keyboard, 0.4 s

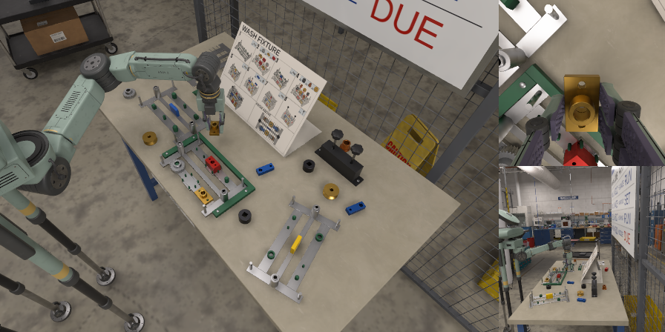R -122 873 801, 1 100 1, 100 -1 -3, 34. Base. Camera 958, 0 81 58, 100 0 0

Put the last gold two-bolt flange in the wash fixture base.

> a46 f16 s57 q34 x10
